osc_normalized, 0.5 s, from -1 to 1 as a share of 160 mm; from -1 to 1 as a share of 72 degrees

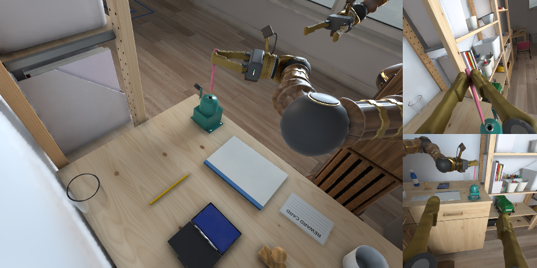R 406 -60 229, 13 98 -14, 95 -16 -25, 100. L 498 387 255, 85 52 -3, 52 -85 -8, 5. Camera 142 822 596, 42 -48 -77, -69 -72 8

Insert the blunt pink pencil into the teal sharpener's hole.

[0.000, 0.000, 0.000, 0.000, 0.000, 0.000, -1.00, -0.006, 0.017, -0.015, -0.018, -0.020, 0.026, 1.00]
